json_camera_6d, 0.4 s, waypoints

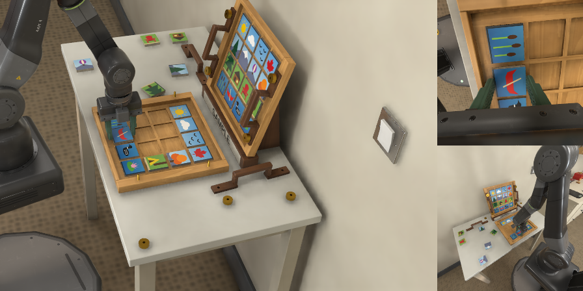R -267 -36 1750, -6 70 71, 94 -20 28, 53. Base. Camera 2019, 8 -74 -67
{"arm": {"position": [-0.267, -0.036, 1.750], "rotation": [-0.334, -0.681, 0.651, 0.941, -0.198, 0.275], "gripper": 0.053}, "base": [0.000, 0.000, 0.000]}

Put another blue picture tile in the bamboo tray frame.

{"arm": {"position": [-0.267, -0.033, 1.751], "rotation": [-0.334, -0.663, 0.670, 0.940, -0.184, 0.287], "gripper": 0.043}, "base": [0.001, 0.000, 0.000]}
